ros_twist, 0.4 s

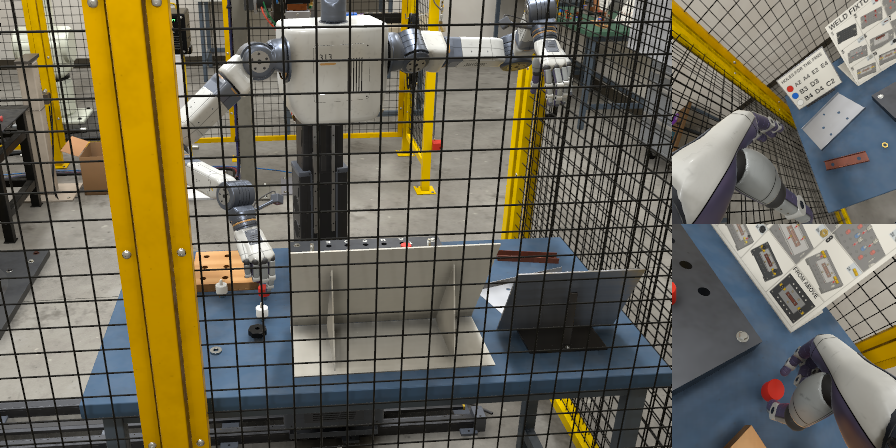R 506 -311 46, 0 1 -100, 97 23 0, 22, tips 15 21 124, 15 72 125, 7 44 74, -10 40 66, -22 39 59. L 424 446 427, 0 0 -100, -99 13 0, 96, tips 15 12 123, 21 -106 124, 4 -106 125, -13 -107 122, -28 -104 102. Base. Camera 2035 -586 910, -87 26 -42, 29 96 0

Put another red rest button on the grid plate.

right_twist: {linear: {x: -0.001, y: -0.002, z: -0.025}, angular: {x: 0.00, y: 0.00, z: 0.00}}
right_gripper: {position: 0.022}
right_thumb: {thumb_x: 0.000, thumb_y: 0.000, thumb_z: 0.000}
right_index: {index_x: 0.000, index_y: 0.000, index_z: 0.000}
right_middle: {middle_x: 0.000, middle_y: 0.000, middle_z: 0.000}
right_ring: {ring_x: 0.000, ring_y: 0.000, ring_z: 0.000}
right_little: {little_x: 0.000, little_y: 0.000, little_z: 0.000}
left_twist: {linear: {x: 0.000, y: 0.000, z: 0.000}, angular: {x: 0.00, y: 0.00, z: 0.00}}
left_gripper: {position: 0.096}
left_thumb: {thumb_x: 0.000, thumb_y: 0.000, thumb_z: 0.000}
left_index: {index_x: 0.000, index_y: 0.000, index_z: 0.000}
left_middle: {middle_x: 0.000, middle_y: 0.000, middle_z: 0.000}
left_ring: {ring_x: 0.000, ring_y: 0.000, ring_z: 0.000}
left_little: {little_x: 0.000, little_y: 0.000, little_z: 0.000}
cmd_vel: {linear: {x: 0.000, y: 0.000}, angular: {z: 0.000}}
